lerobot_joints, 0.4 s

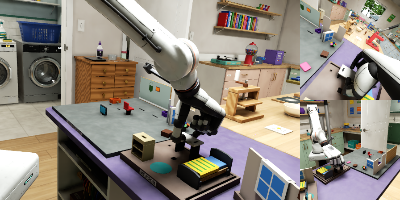R joints -12 14 111 38 34 -70, 613 229 70, -4 10 -99, 78 63 3, 21, tips 24 37 155, 24 96 156, 9 64 89, -14 61 79, -31 59 72. Torso joints 403. Base. Camera 473 -488 378, 2 97 -26, 100 1 10
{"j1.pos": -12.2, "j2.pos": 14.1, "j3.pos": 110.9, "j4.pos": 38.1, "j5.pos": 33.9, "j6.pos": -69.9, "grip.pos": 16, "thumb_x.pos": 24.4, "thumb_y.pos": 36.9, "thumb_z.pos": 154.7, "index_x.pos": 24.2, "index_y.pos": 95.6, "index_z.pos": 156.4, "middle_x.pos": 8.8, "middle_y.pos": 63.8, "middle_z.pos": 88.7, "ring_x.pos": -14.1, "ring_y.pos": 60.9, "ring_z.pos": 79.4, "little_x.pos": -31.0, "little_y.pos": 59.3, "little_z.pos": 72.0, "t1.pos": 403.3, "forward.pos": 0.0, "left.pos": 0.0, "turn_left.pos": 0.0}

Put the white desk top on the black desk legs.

{"j1.pos": -12.2, "j2.pos": 14.2, "j3.pos": 110.9, "j4.pos": 38.1, "j5.pos": 33.8, "j6.pos": -70.0, "grip.pos": 20, "thumb_x.pos": 24.3, "thumb_y.pos": 33.3, "thumb_z.pos": 154.7, "index_x.pos": 24.2, "index_y.pos": 100.4, "index_z.pos": 156.4, "middle_x.pos": 8.8, "middle_y.pos": 63.9, "middle_z.pos": 88.6, "ring_x.pos": -14.3, "ring_y.pos": 61.3, "ring_z.pos": 79.1, "little_x.pos": -30.3, "little_y.pos": 58.7, "little_z.pos": 72.8, "t1.pos": 403.3, "forward.pos": 0.0, "left.pos": 0.1, "turn_left.pos": 0.0}
